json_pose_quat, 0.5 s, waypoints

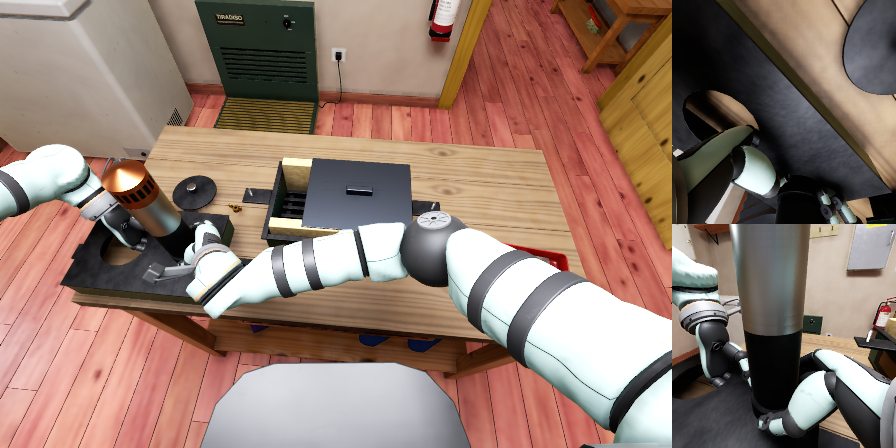R 388 276 75, 9 69 -71, 99 -11 2, 52, tips 13 10 104, 19 75 107, 6 73 105. L 408 318 62, -18 -94 -27, 39 -32 86, 0, tips 7 -41 100, 18 -46 105, 7 -50 108. Base. Camera 120 5 601, 52 -1 -85, -1 -100 0
{"right": {"position": [0.388, 0.276, 0.075], "rotation": [0.244, -0.688, -0.620, -0.288], "gripper": 0.052, "thumb": [0.013, 0.010, 0.104], "index": [0.019, 0.075, 0.107], "middle": [0.006, 0.073, 0.105]}, "left": {"position": [0.408, 0.318, 0.062], "rotation": [0.571, 0.791, 0.109, -0.192], "gripper": 0.000, "thumb": [0.007, -0.041, 0.100], "index": [0.018, -0.046, 0.105], "middle": [0.007, -0.050, 0.108]}, "base": [0.000, 0.000, 0.000]}

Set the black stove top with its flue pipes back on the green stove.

{"right": {"position": [0.388, 0.275, 0.067], "rotation": [0.241, -0.686, -0.621, -0.291], "gripper": 0.037, "thumb": [0.016, 0.039, 0.098], "index": [0.019, 0.071, 0.108], "middle": [0.005, 0.055, 0.101]}, "left": {"position": [0.407, 0.318, 0.057], "rotation": [0.561, 0.799, 0.108, -0.187], "gripper": 0.001, "thumb": [0.017, -0.062, 0.087], "index": [0.016, -0.028, 0.097], "middle": [0.003, -0.027, 0.094]}}
